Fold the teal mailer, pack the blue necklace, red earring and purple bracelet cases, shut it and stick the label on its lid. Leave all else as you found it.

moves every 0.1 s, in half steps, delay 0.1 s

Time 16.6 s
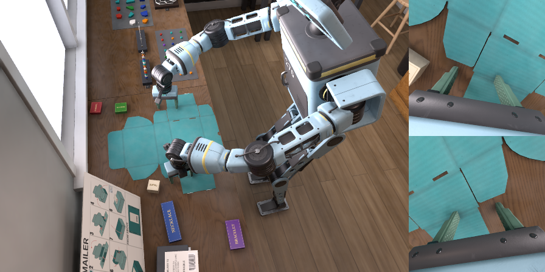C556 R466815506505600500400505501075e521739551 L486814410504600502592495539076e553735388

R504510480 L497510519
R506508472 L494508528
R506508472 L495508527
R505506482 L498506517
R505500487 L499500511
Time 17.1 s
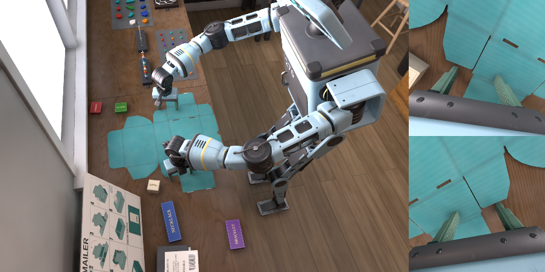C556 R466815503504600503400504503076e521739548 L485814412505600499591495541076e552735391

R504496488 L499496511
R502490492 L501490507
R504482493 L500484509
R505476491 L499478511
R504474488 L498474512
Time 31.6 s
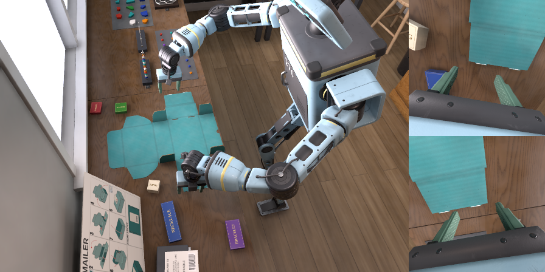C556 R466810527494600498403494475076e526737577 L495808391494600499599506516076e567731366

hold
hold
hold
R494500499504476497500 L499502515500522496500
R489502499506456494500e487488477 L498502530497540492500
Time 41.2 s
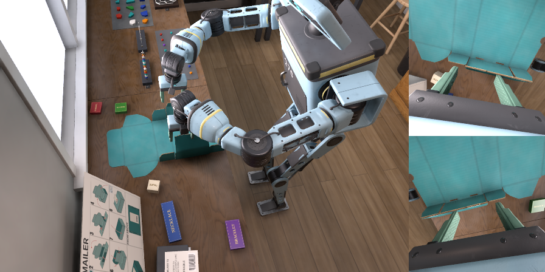C556 R474778488494600499403494477080e517726555 L486776437494600498597506522080e548720389

R564514507501500489500 L561530573509500491500e500520509
R562512506500500491500 L560528575509500491500e498522512
R564516507500500491500 L562532576509500491500
R563518509500500491492 L560532575510498494500
R559522513501500489500e508512523 L554540574510500494500
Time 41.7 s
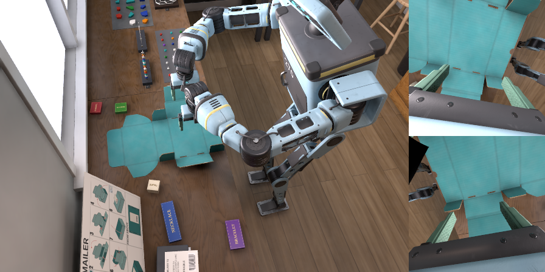C556 R490778490501600499402501478092e519729562 L501781455500600506597499522110e548724391

R555530520501500489500 L548552568509500491500
R549534523501500489500 L541564564509500491500
R545538526501500489500 L532572560511500492500
R541540526500500491500 L526576554510500494500
R535540528500500491500 L520574547508500493500e506540535
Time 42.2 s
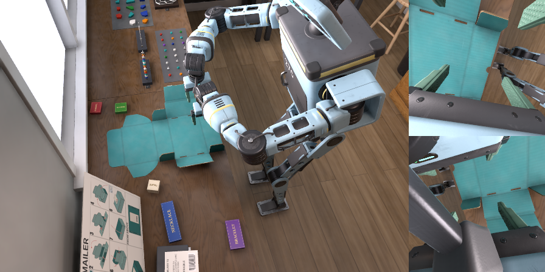C556 R504786495510599499403510478084e522734569 L514796473507599514597490522110e549736399

R520526517 L512546529
hold
L500500500
hold
hold
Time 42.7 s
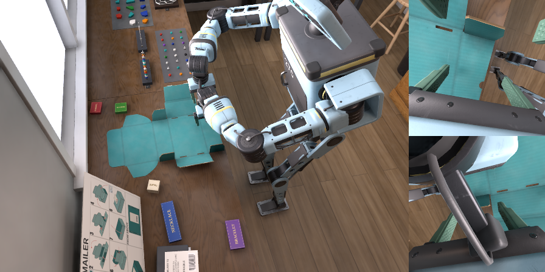C556 R509792498514599499403514478084e525737573 L516806480510598518597486522110e549741404

hold
R503536499502500496500 L499520497
R504572500502500492500 L499542497
R506588501503500490500 L499552497
R500576500502500492500 L498542499
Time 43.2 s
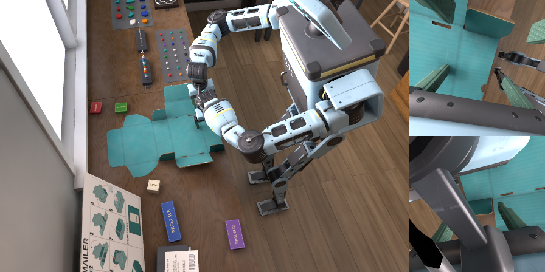C556 R510802499518598501404518478084e526741571 L516811480510598518597486522109e550743405

R492552498 L501542498
R478520495500500496500
R471494496502500488500
R472480494506500476500
R467476494506500476500
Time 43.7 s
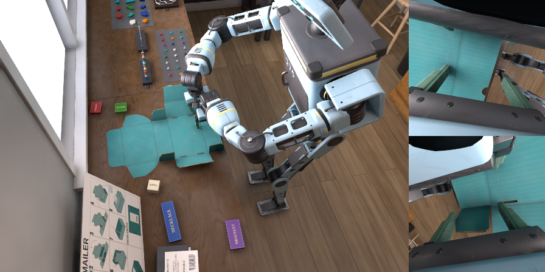C556 R508809498528596503406528478085e526745566 L516812480504599516597492523108e551744405

R463476492503500481500
R457474491500502496500
R451472490497502510500
R445476489495500522500e488472501
R441484487494500528500
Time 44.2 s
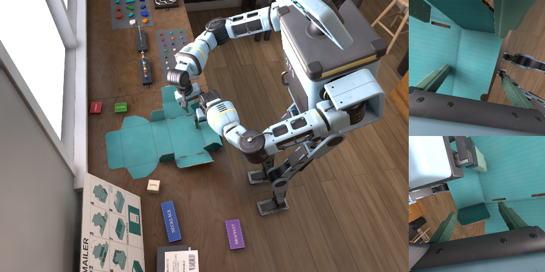C556 R500803496535594504409535479086e523741557 L515812480503599516597493523109e551744405

R441490487495500531500
R446498487497500532500
R450504487497500532500
R455512490498500530500
R467518494497500523500
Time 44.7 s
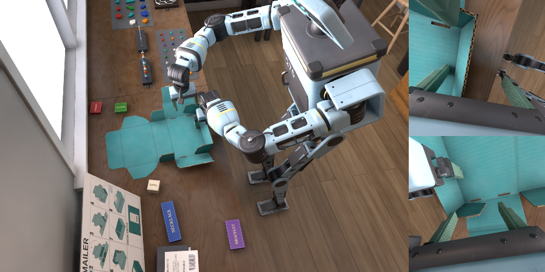C556 R488798492510599501403510478084e521736558 L515812480503599517597493523109e551744405

R479520498498500517500
R488520501
R493522501498500508500
hold
hold
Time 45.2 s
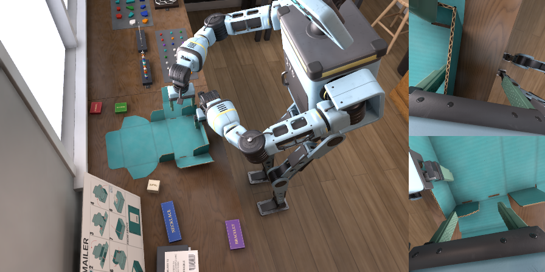C556 R484798491502600501403502477083e521736558 L515812480503599517597493523109e551744405

R490522502498502504500
R484522501 L510530498
R487520500 L508508497
L502484496504502484500
R490518502 L465478489503500486500
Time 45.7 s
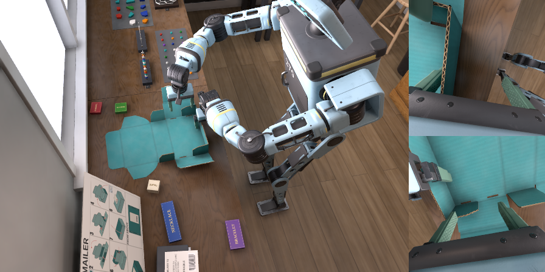C556 R483799491504600500403504477085e520736557 L515812479505598517597491522110e551744405

L420480480502496492500
L401496477
L403510478501496498500
L436532484
R493514501 L474546493
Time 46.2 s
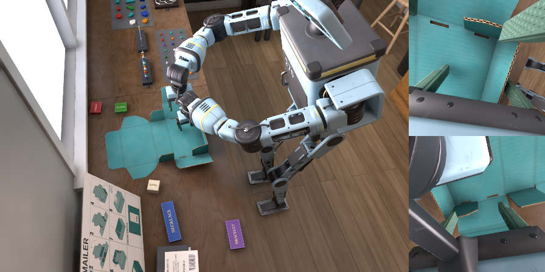C556 R483799491503600500403503478085e520736557 L495810475509598519596486525110e547740414

R481488501496498512500 L494538499
R464458499494498515500
R430458490493498514500
R408484481493496512500
R399500474493496512500e489482440
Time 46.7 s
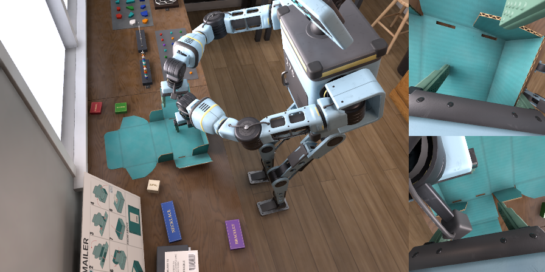C556 R473791490494600496403493476084e519733557 L494812474505598517596490526109e548741417

R400502475494498511500e491480432
R431502484496500507500 Le501506514
R472504492498500504500
hold
L504530497
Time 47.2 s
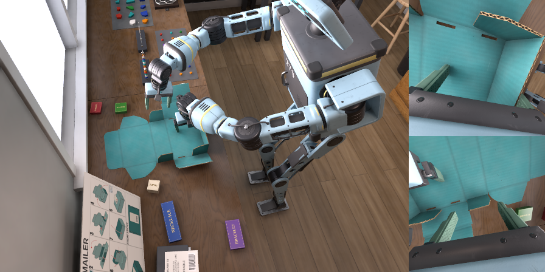C556 R457791486487599493404486475084e518729544 L493812475505598517596491526109e547740417

hold
hold
R495506502
R491508500
R491510500
hold
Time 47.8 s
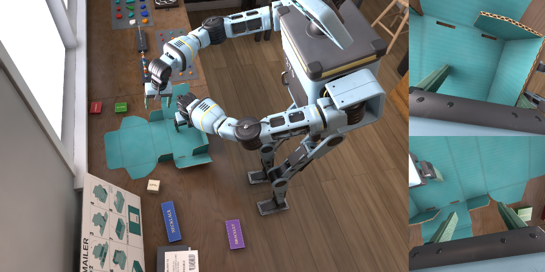C556 R457792486487599493404486475084e518729544 L493812475505598517596491526109e547740417

hold
R494504499
hold
R491522500499500502500 L502530496503502490495
R485558499498500504500 L499532497
R480584499498498508500 L502530496
